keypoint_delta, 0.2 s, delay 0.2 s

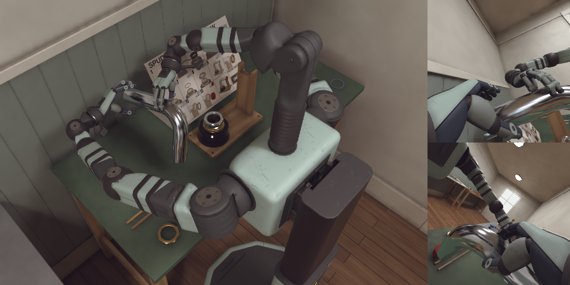R -158 954 904, -3 87 -50, -46 -45 -77, 44, tips 12 13 105, 20 70 105, 5 70 105, -8 36 47. L -267 947 928, 84 39 39, -4 76 -65, 76, tips 13 5 104, 18 -84 106, 3 -83 105, -10 -83 102. Base. Camera 2013, 0 79 62, 100 0 0

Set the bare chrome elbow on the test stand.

R533493519496499506490523538t503532490i499483498m499484496r500500500 L501500500499503498500496504t500500500i500501499m500500500r500501500 B500500500
